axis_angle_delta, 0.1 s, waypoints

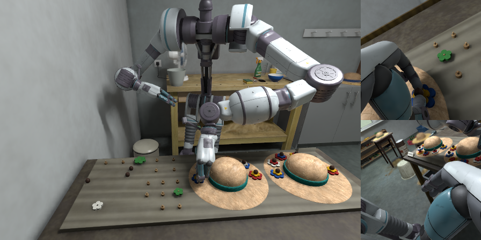R 223 -175 202, -69 37 -62, 51 86 -4, 119, tips 21 -14 152, 30 130 154, 6 130 155. L 621 125 34, 9 -11 -99, -93 -35 -4, 3, tips 23 -40 133, 27 -72 136, 9 -56 78. Base. Camera 1189 247 541, -86 -30 -41, -32 95 -1

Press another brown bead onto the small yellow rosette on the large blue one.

right position: 0.0 0.0 -0.1; thumb: 0.0 0.0 0.0
left position: 0.0 0.0 0.0; gripper: 0.6; thumb: 0.0 0.2 0.0; index: 0.0 -0.1 0.0; middle: 0.0 0.0 0.1
base: 0.1 0.0 0.0
